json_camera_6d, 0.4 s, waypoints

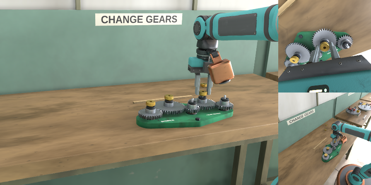R 229 -5 1113, -2 95 30, 100 -1 9, 31. Base. Camera 408, 2 -95 -30
{"arm": {"position": [0.229, -0.005, 1.113], "rotation": [-0.090, -0.301, 0.949, 0.996, -0.006, 0.093], "gripper": 0.031}, "base": [0.000, 0.000, 0.000]}

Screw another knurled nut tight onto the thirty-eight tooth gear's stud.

{"arm": {"position": [0.229, -0.005, 1.113], "rotation": [0.623, -0.221, 0.751, 0.782, 0.205, -0.588], "gripper": 0.001}, "base": [0.000, 0.000, 0.000]}
